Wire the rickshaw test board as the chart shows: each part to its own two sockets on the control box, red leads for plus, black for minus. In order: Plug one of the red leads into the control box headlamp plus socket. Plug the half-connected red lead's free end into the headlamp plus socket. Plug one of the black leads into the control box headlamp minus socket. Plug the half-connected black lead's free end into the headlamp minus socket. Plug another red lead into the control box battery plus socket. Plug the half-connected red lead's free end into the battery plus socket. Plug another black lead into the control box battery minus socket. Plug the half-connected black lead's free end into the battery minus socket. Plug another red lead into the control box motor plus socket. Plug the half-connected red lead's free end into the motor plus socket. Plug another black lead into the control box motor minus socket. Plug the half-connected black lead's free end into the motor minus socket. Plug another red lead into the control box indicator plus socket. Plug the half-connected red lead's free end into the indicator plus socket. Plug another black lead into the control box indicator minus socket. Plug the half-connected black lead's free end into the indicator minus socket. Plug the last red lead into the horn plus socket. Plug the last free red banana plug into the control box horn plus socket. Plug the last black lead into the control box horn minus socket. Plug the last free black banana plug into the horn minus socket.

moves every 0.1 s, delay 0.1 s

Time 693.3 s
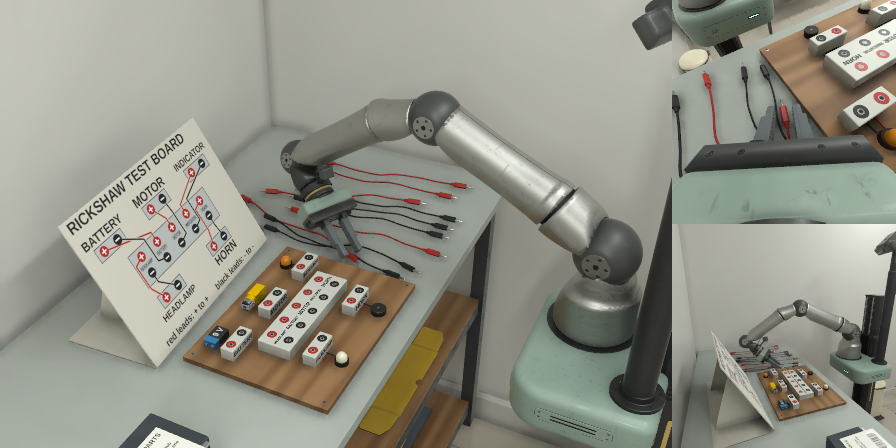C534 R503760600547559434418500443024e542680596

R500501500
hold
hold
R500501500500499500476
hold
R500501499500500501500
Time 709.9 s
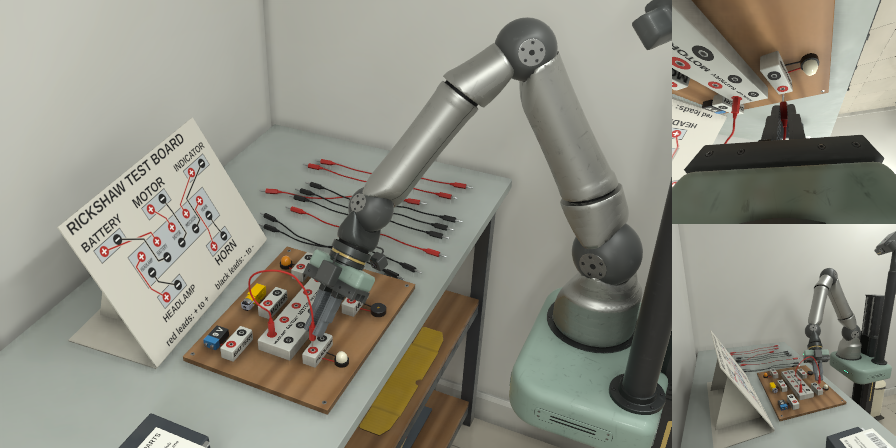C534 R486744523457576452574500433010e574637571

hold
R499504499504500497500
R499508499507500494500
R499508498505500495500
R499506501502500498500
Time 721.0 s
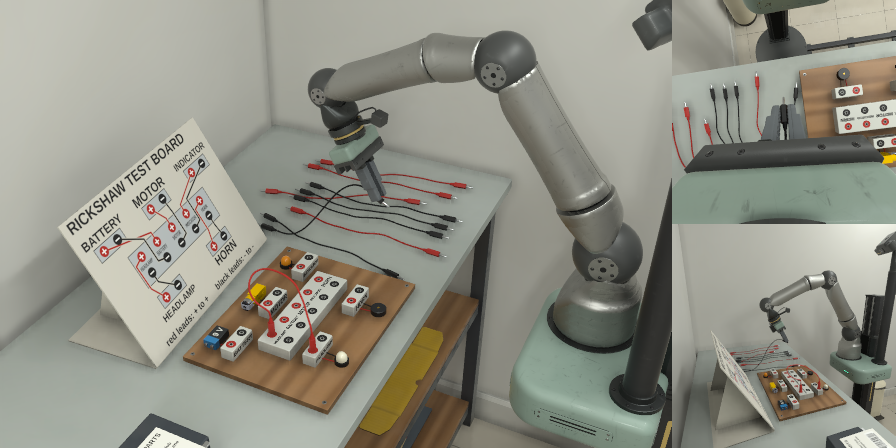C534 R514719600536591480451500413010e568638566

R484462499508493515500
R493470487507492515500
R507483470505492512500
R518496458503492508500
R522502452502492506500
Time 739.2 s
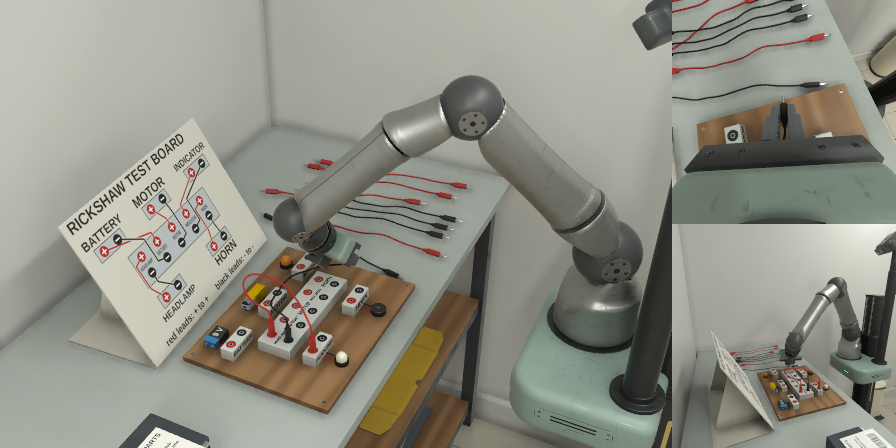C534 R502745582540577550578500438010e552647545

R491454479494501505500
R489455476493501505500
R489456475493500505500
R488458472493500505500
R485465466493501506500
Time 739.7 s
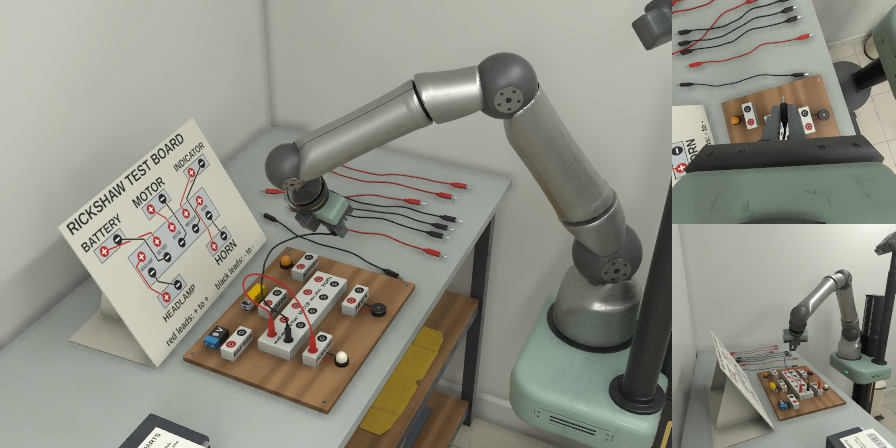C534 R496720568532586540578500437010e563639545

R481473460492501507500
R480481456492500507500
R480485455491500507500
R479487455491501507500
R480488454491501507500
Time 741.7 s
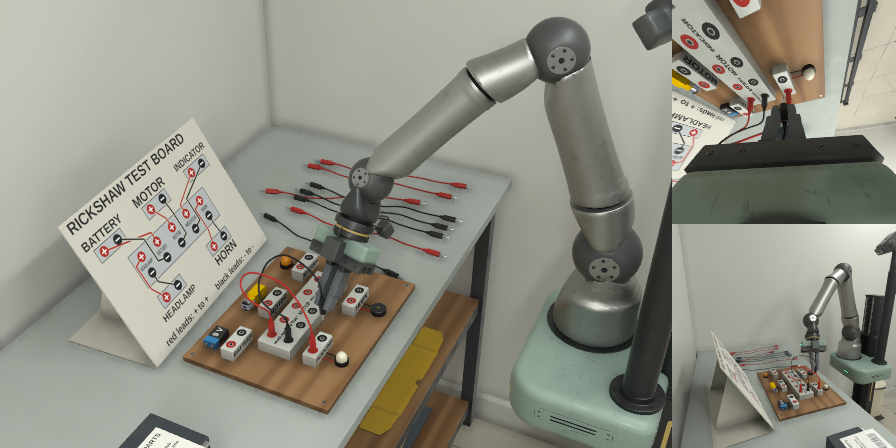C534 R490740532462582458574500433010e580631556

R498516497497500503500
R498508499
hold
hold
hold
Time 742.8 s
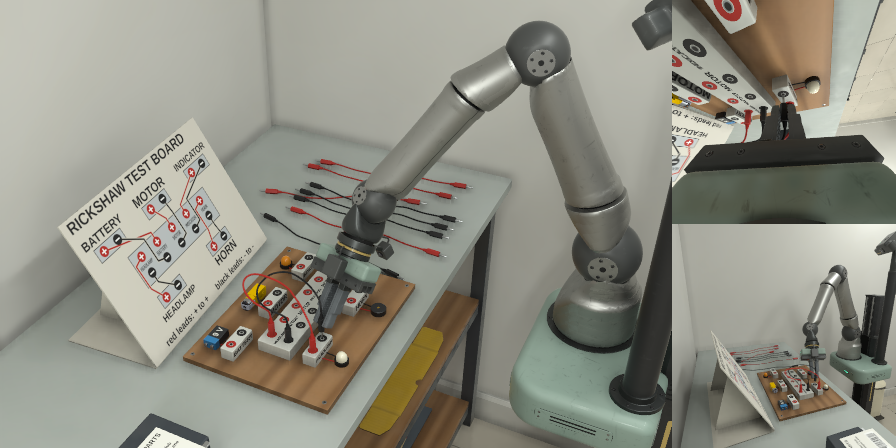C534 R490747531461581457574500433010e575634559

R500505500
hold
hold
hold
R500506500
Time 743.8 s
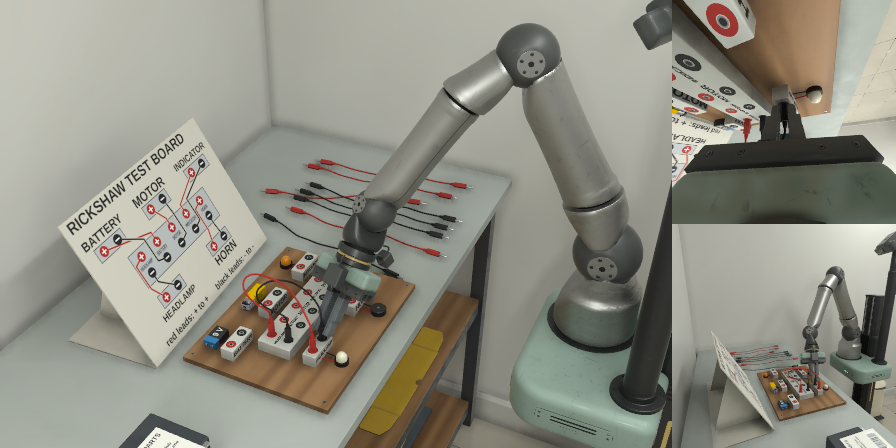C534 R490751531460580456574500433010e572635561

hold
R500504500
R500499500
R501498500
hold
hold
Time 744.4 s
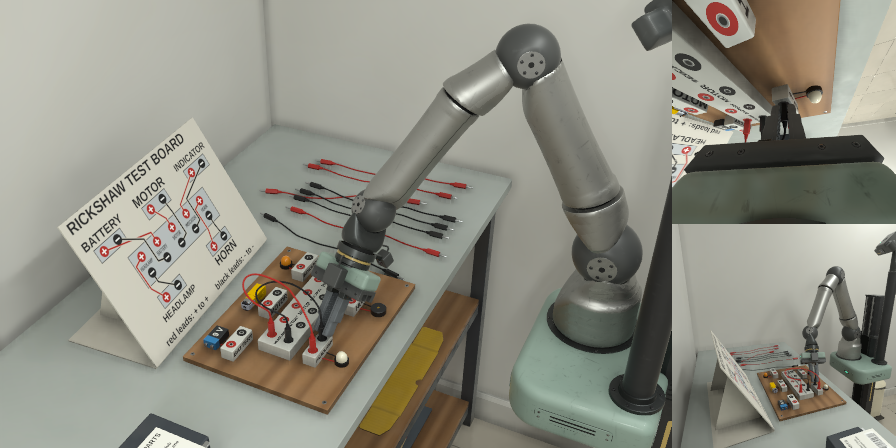C534 R490751531461581457574500433010e572635560

R501498501500500500514
hold
hold
R500500500
R504494504500500499500
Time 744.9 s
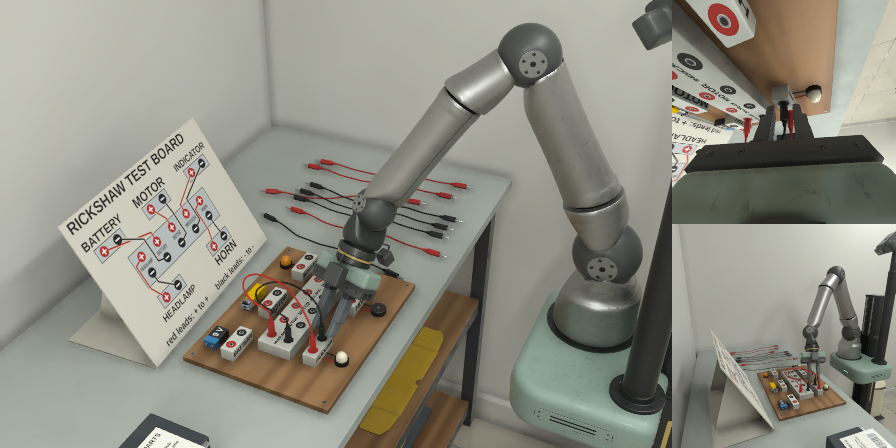C534 R490750531461581457574500433024e573635560

R511482513501500499500
R517478520503503497500
R520483524506507494500
R520491524508509491500
R519497523509511489500
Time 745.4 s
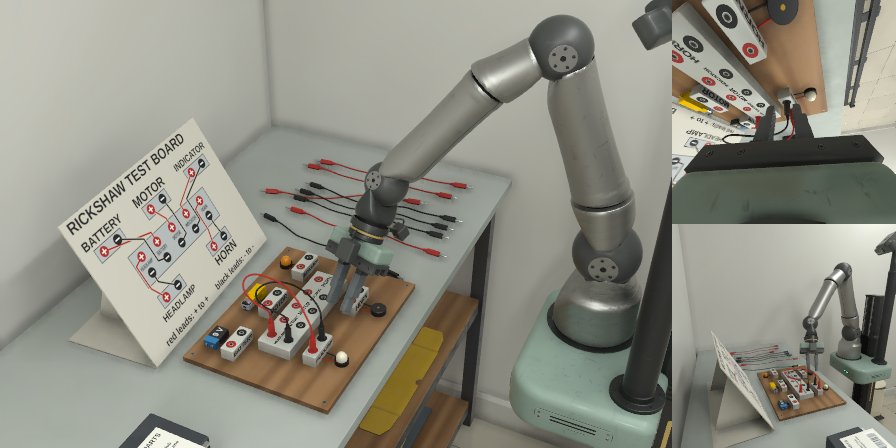C534 R499742542465588467568500427024e586629554

R517500523509511489500
R516500522509511489500
R516500522508511488500
R516501521508511487500
R516501521507512487500
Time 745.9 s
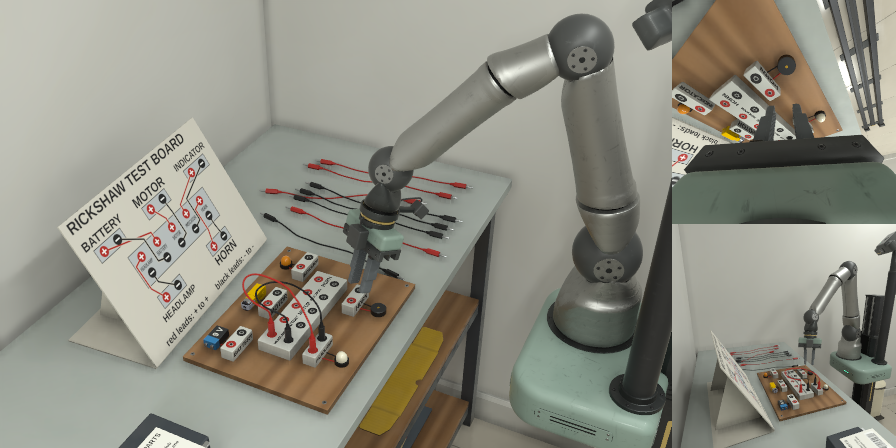C534 R508742554481597488551500414024e589628551

R515500521507512487500
R516500522506511487500
R516501521506511487500
R516501521505511487500
R515501521504511486500
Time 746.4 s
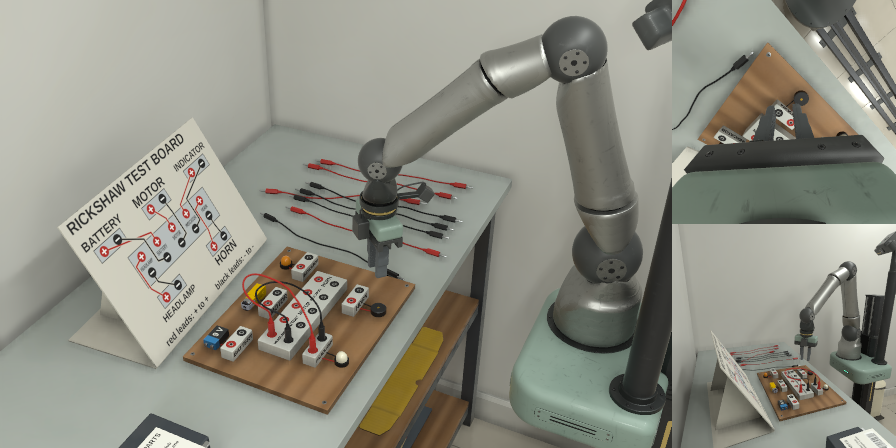C534 R516742566504600501531500405024e585629551

R515501522504511486500
R515502520503511486500
R516502521502511486500
R515503521502511486500
R515503521502511486500
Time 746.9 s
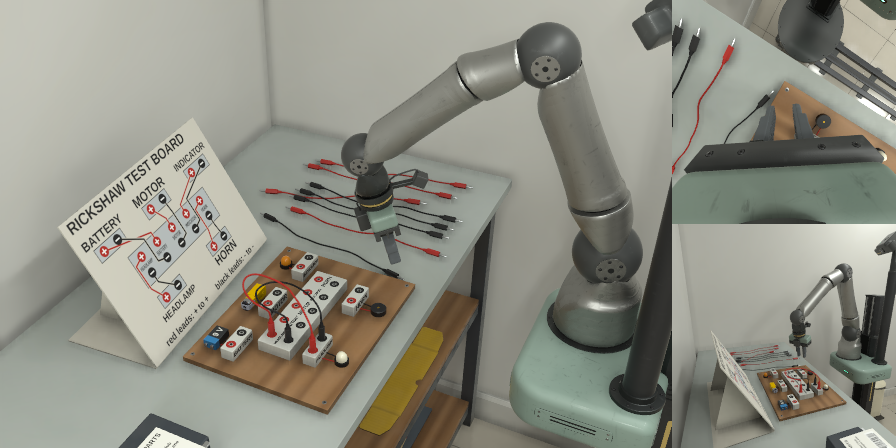C534 R525743578530595503510500401024e576633553

R515503521501511486500
R515503521500511486500
R515503521499511486500
R515503521499511485500
R515504521498511486500
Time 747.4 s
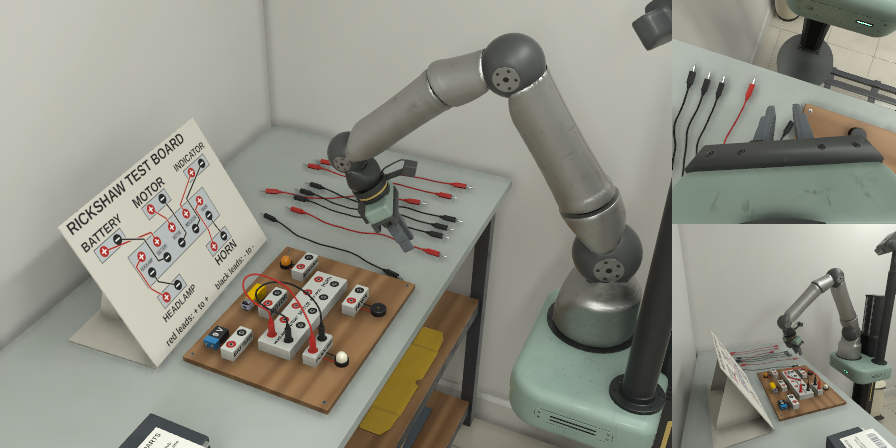C534 R532744588552585495491500400024e566638558

R515504521498511486500
R515503522497511486500
R514504521496511486500
R514505522496511487500e479523519
R512508518496509489500
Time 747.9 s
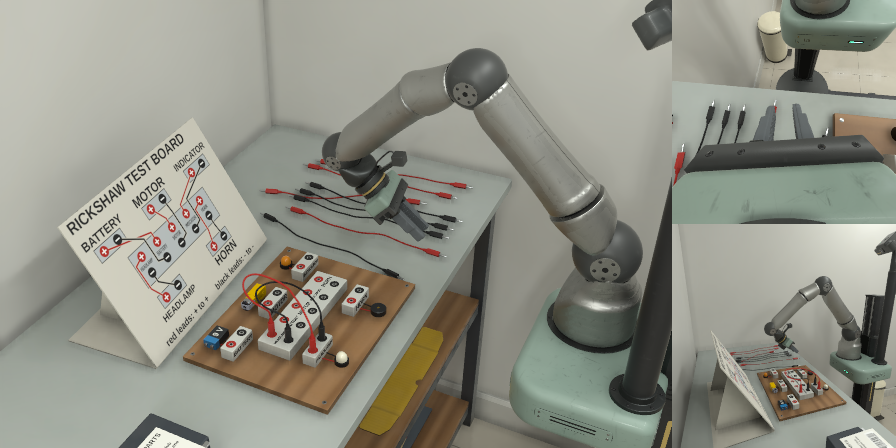C534 R541746601571566475468500405024e552651570

R509512513497506492500
R505511508499504495500
R502505503
R500501500500500500500
hold
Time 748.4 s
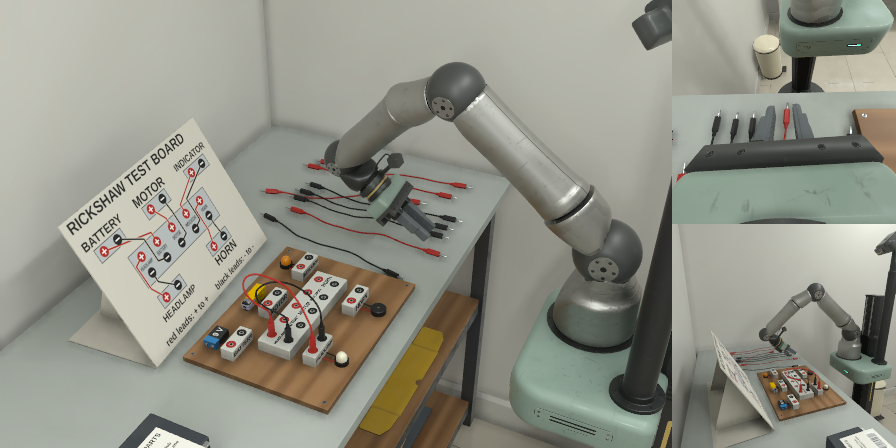C534 R544750605575559469462500408024e548657575

hold
hold
R503509498500504500500
R506518497500507500500
R506520497500508500500
R505517496500507500500
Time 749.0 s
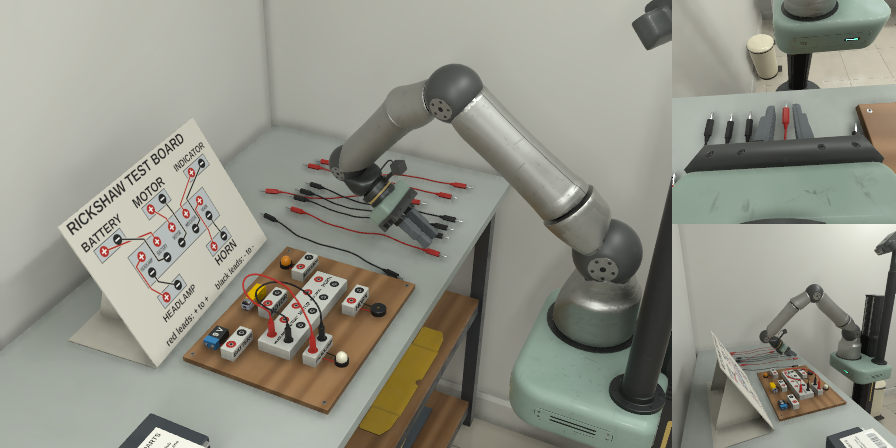C534 R545756604572559463454500411024e546659577

R503513498500504500500
R501508499
R500504500
hold
hold
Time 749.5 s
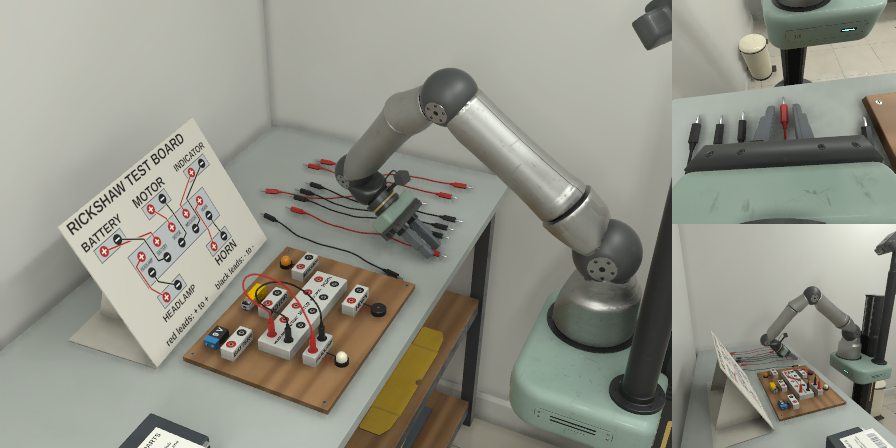C534 R546760604570559460451500413024e545661579

R500500500500500500476
hold
hold
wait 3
R499482496502498504500
R497464490505496508500
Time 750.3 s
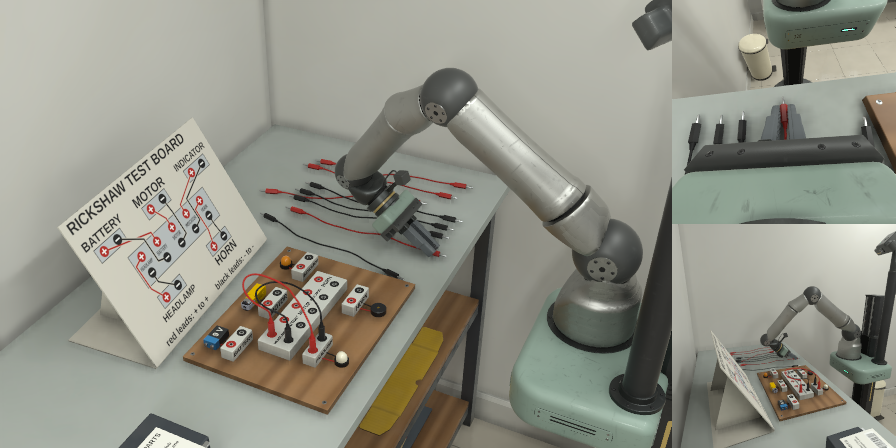C534 R546760603570559460451500413010e547658577

R495456482506495511500
R491459476505495511500
R491460472505495511500
R491460471505494511500
R491460471505494511500
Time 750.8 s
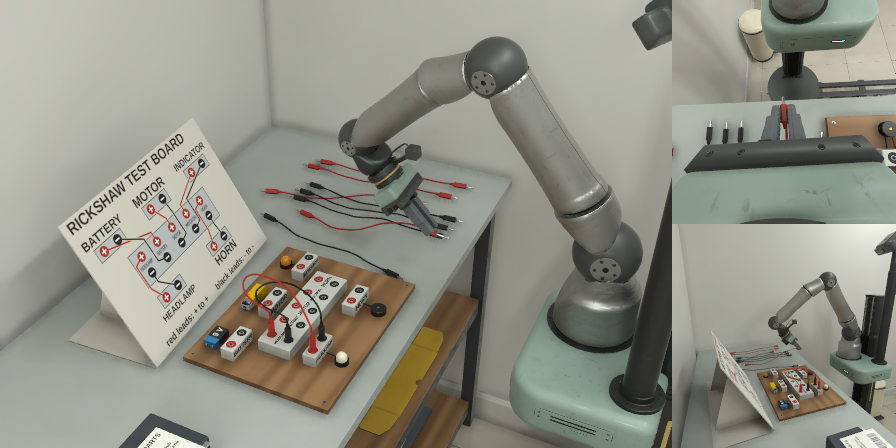C534 R542737592559577474460500408010e569637561

R491461471504494511500
R491461471504494511500
R490461470504494512500
R490461469504494512500
R489463471503494513500
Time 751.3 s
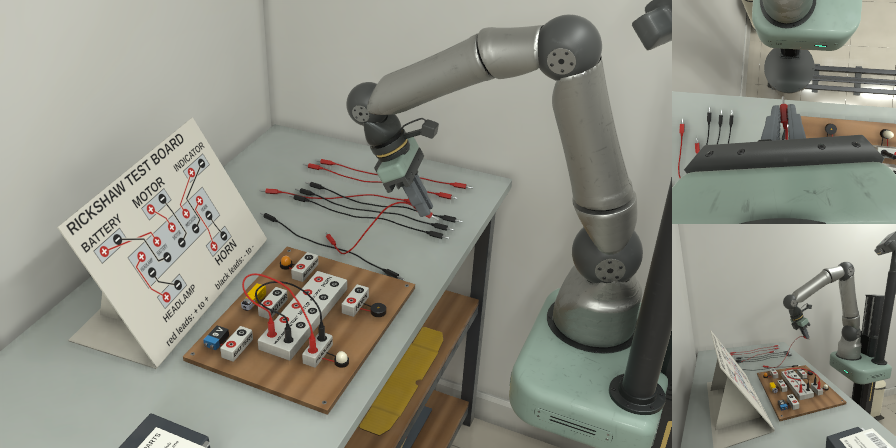C534 R537715575542590488471500404010e592627551

R483473475503492514500
R476485480503491514500
R470500487502490514500
R467510493502490515500
R466515496502489515500
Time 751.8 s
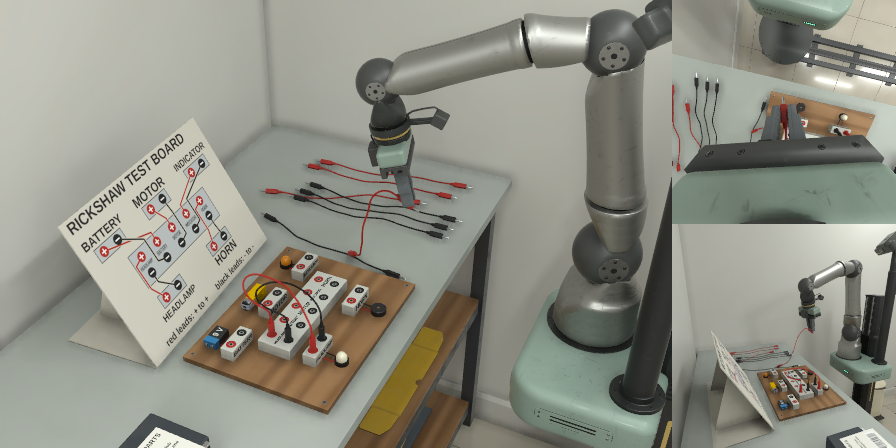C534 R525706564518598498487500401010e600626549

R465517496501489515500
R464518497500489515500
R465518498500489515500
R466518498499489515500
R466518498498490515500
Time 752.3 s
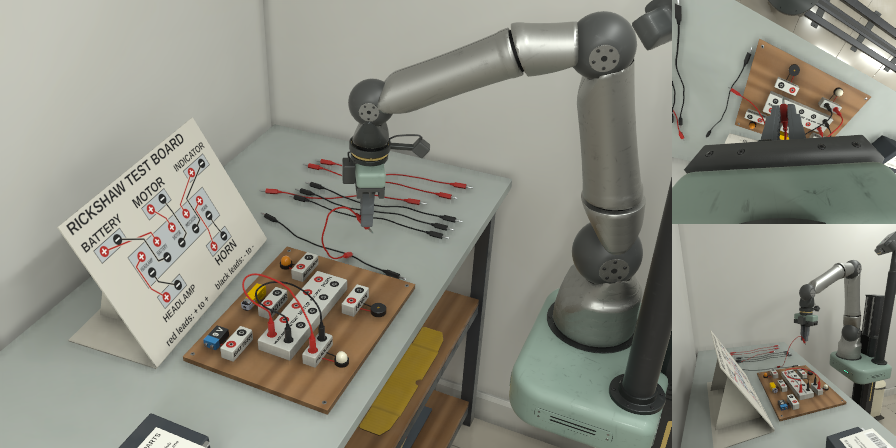C534 R506716562491600499509500400010e595627549

R465518498498490515500
R465519498498489515500
R466520497497489514500
R468521495496489514500
R472522489496490513500
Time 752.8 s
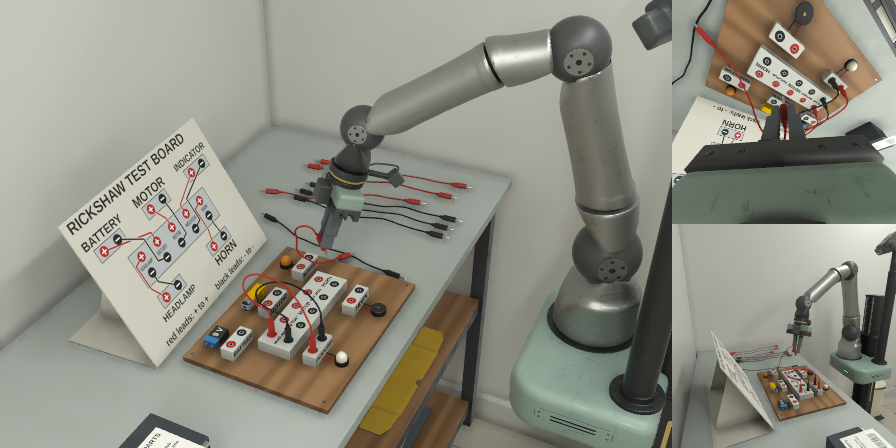C534 R489725560468594491527500404010e587628550

R477523482496491512500
R482523478496492510500
R485522477496493508500
R488520479497494507500
R490519482497495506500e485508511
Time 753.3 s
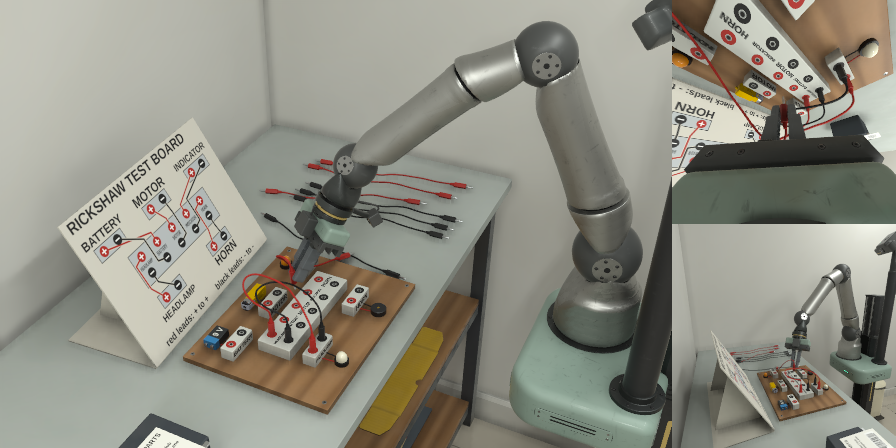C534 R476738549451584477543500410010e575633557

R492516488498497504500
R494513493499498502500
R498507496
hold
hold
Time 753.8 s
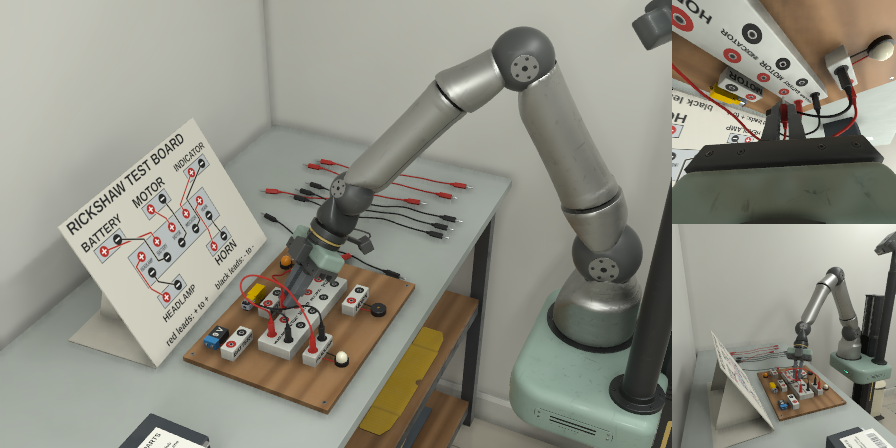C534 R473745544448581473547500412010e570636560

hold
hold
R500504500
R500507499
R500507499
R500505500
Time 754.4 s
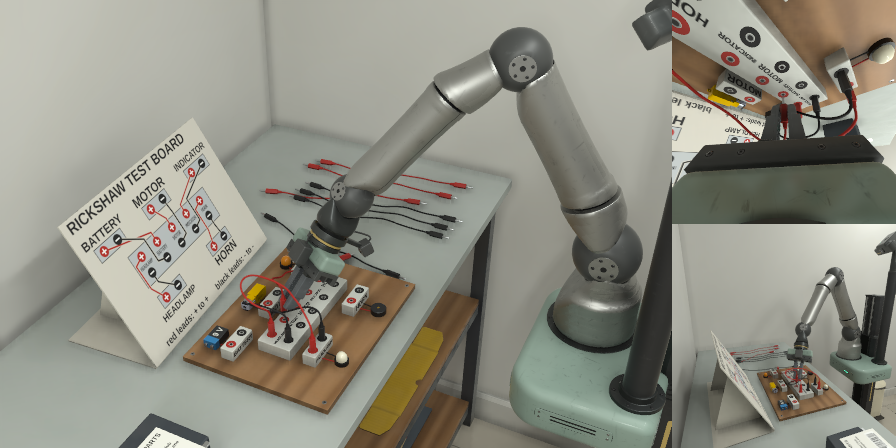C534 R473747544448581472547500412010e569637561

R500505501
R500505500
hold
hold
hold
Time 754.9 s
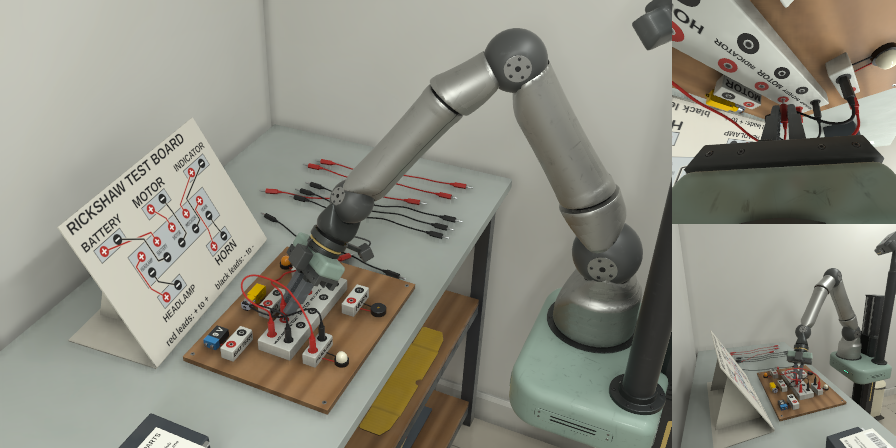C534 R473748544448581472547500412010e568638562

R500506500
R500510500
R500512500
R500512500
R500510500
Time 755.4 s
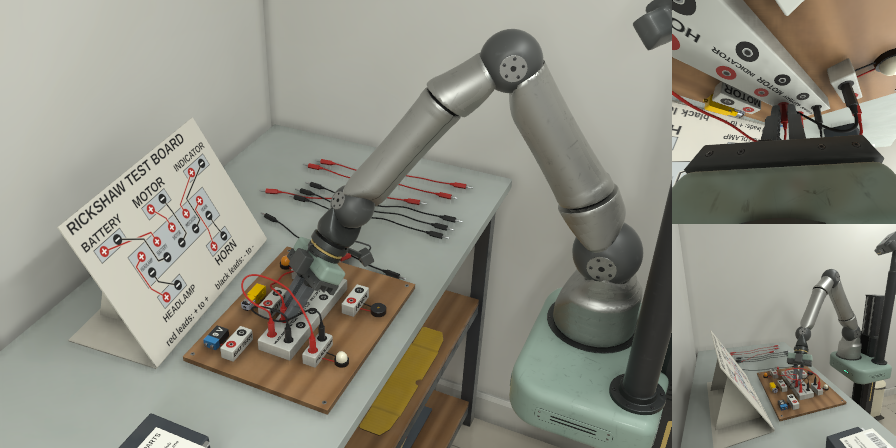C534 R473751544447580472547500412010e566639566

hold
hold
R501504500
R501499500
R501498500
hold
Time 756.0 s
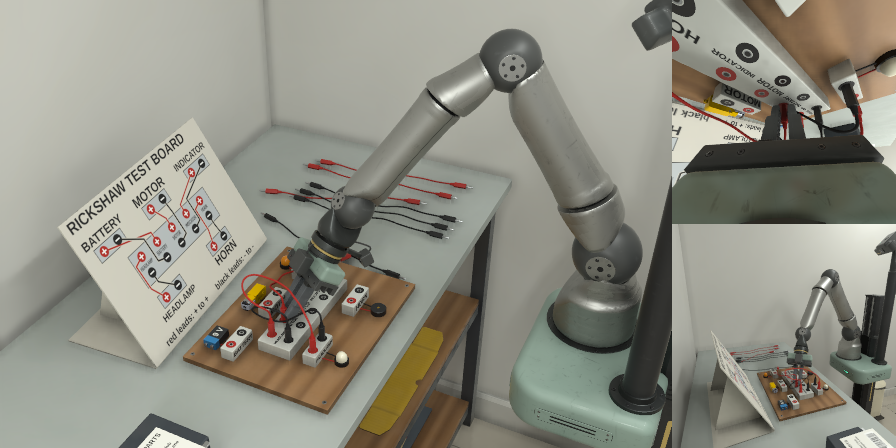C534 R473751544448581472547500412010e567639565

hold
R501498500500500500514
hold
hold
hold
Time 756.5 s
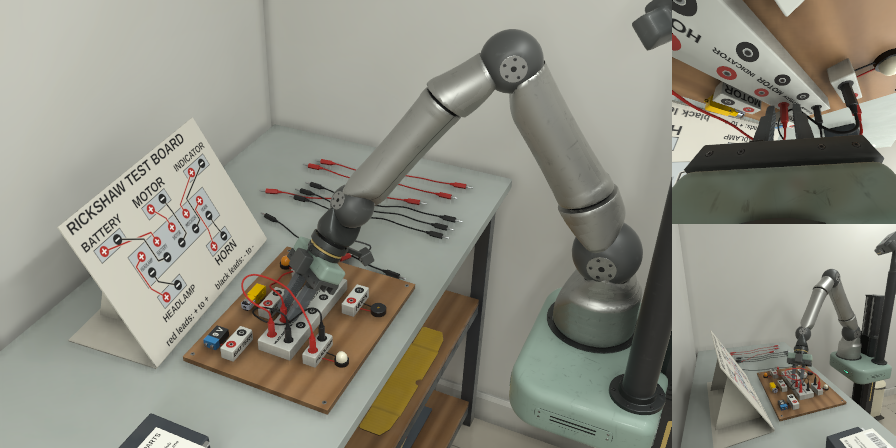C534 R473751544448581473547500412024e567638564

R501498501
R509487506500500499500
R518477512501499498500
R521479518504497493500
R518488523507496487500
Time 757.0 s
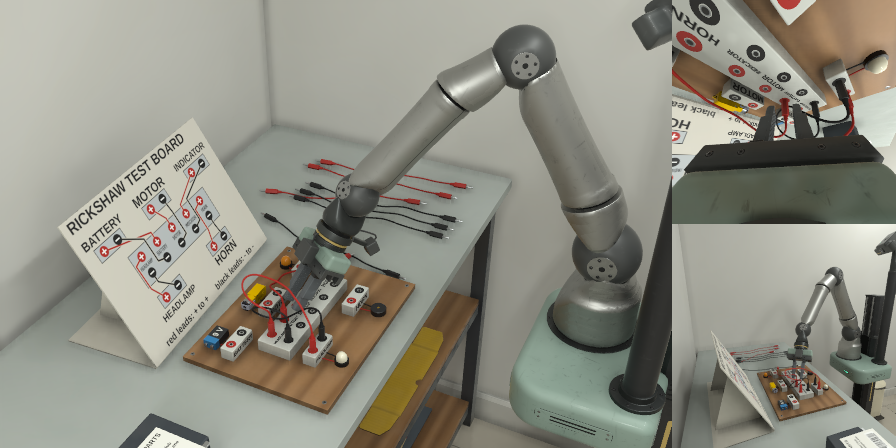C534 R477745547449582473548500412024e573635561

R513495524509495484500
R511499524510495484500
R509502523510495484500
R509501523510495485500
R509501523510495485500
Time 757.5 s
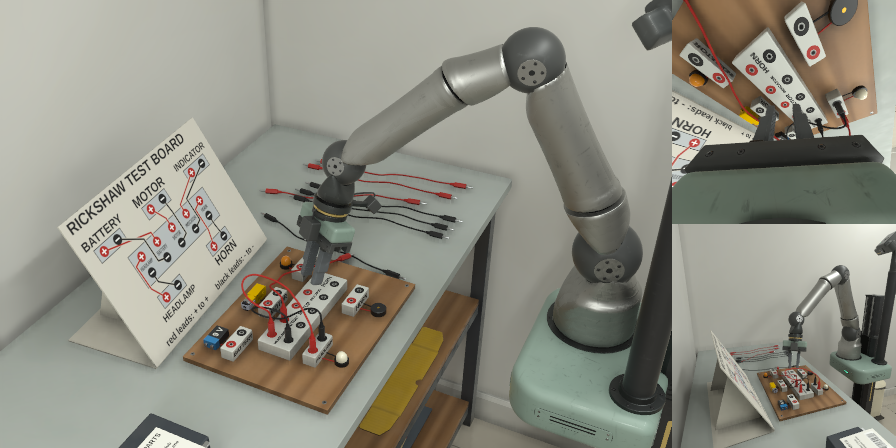C534 R485742559476596484556500417024e572634554

R509501523511494485500
R509501522511494486500
R509501522511495486500
R508502521512495486500
R508503522512495486500
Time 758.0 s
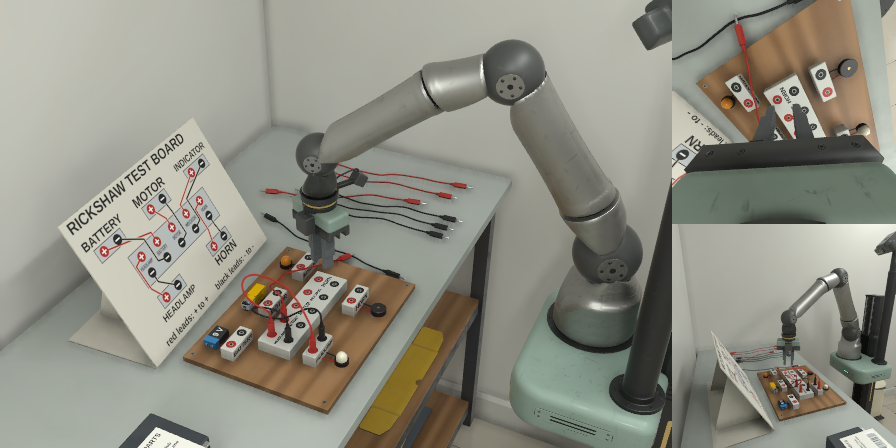C534 R490742573506600505565500424024e562640551

R509503522512494486500
R509504522512494487500
R508505521513495487500
R508505521513495487500e482513488
R508505521513494488500
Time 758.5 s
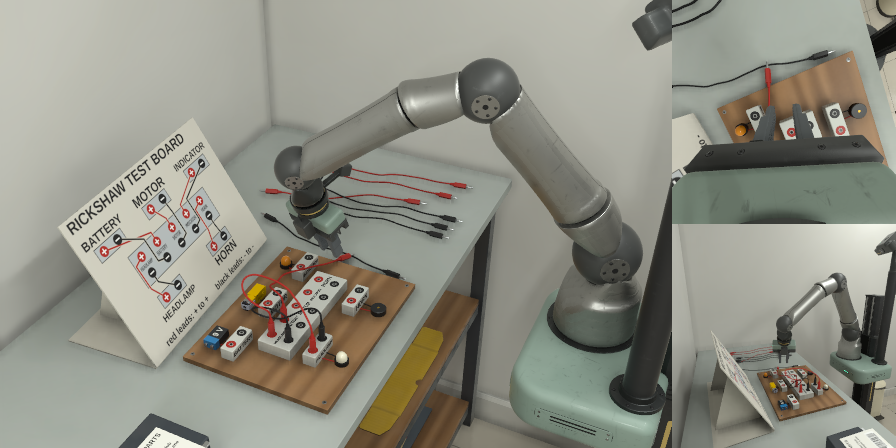C534 R495744585529591530572500431024e552646547

R509504521514494488500
R508505521514495488500
R507507520513495489500
R506510516511496492500
R505513510507497495500
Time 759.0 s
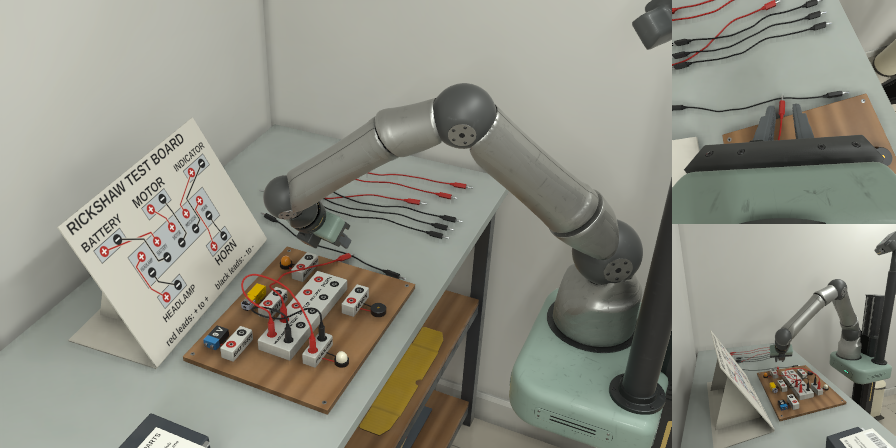C534 R499748597542573554579500438024e544654542

R502509505504498497500
R501503502
R500501500500500500500
R500500500
hold
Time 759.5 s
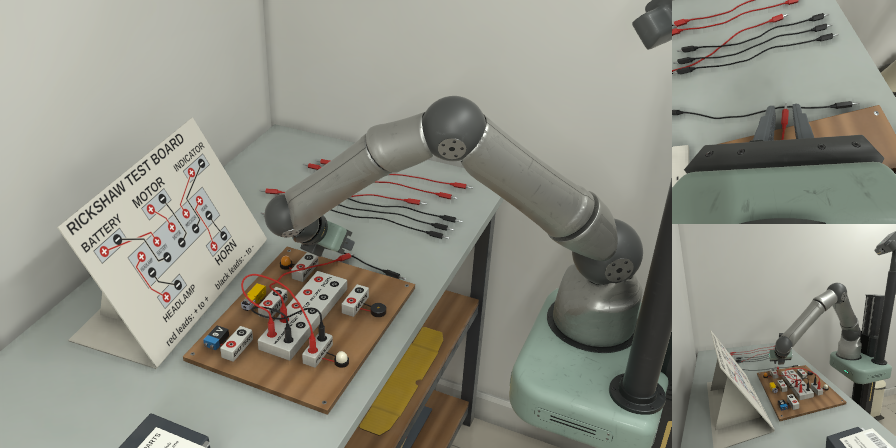C534 R500751599544568559580500440024e542656541

hold
R500508501497501502500
R500516502494501504500
R501518502494500504500
R501514501496500504500
R500510501
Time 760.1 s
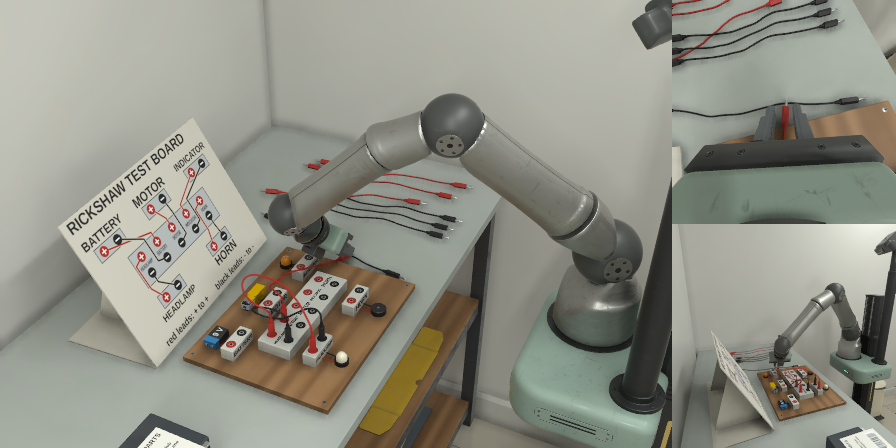C534 R500757599541574553580500440024e542656544

R500507501499500501500
R500504500
hold
R500500500
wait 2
R500500500500500500476
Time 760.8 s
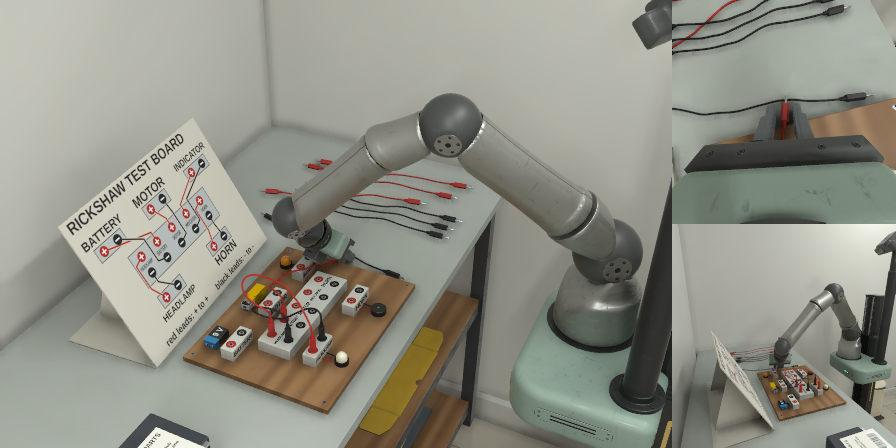C534 R500759600539576552580500440024e542657545

hold
hold
hold
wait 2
R498482496498499501500
R496465491497498502500
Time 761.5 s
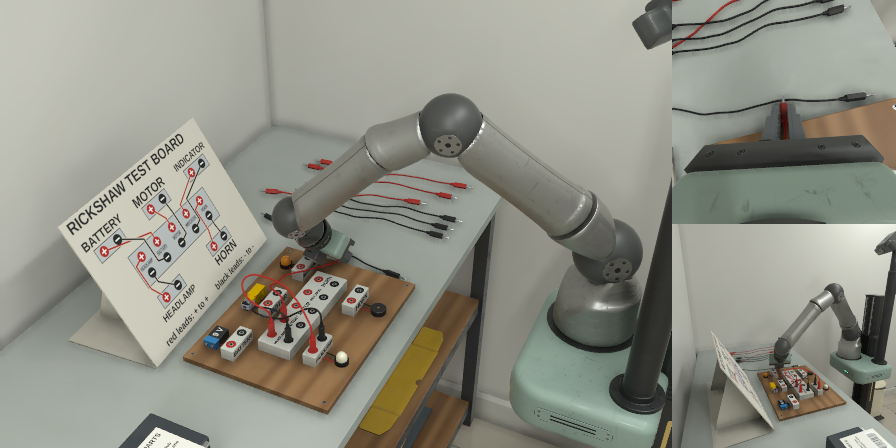C534 R499756599539576552580500440010e543655545

R493457485496496503500
R489457480495495503500
R487455477495495504500
R486455476494495504500
R486456474494495503500
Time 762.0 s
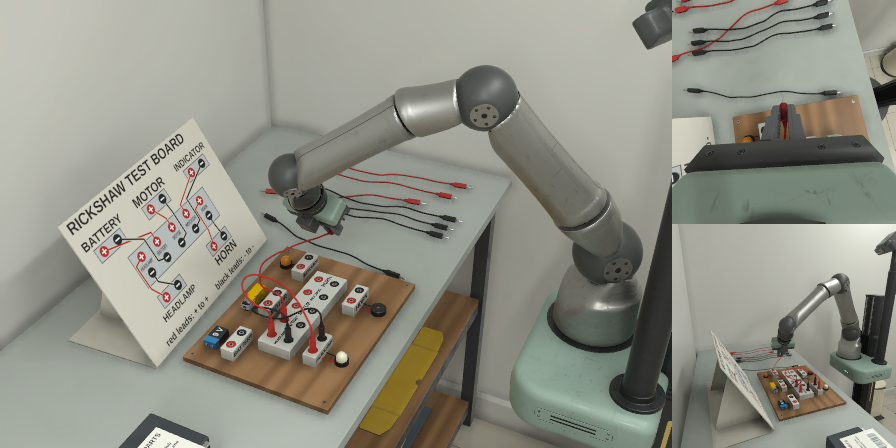C534 R494734589530583548585500447010e554645544

R485457474494495503500
R482462469493495504500
R480468465492494504500
R478477460492494504500
R476484457492494504500
